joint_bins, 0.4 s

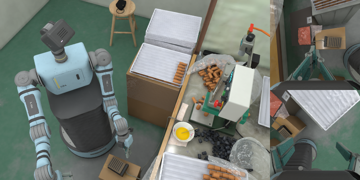R joints 70 0 45 0 -115 0, 553 -212 806, 0 0 -100, 0 -100 0, 120. L joints 33 -8 96 -7 -105 -51, 516 170 723, 40 -1 -92, -71 -64 -30, 0. Torso joints 167. Camera 896 56 2005, -50 21 -84, 39 92 0

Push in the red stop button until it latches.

128 128 128 128 128 128 255 151 136 152 104 117 115 0 128
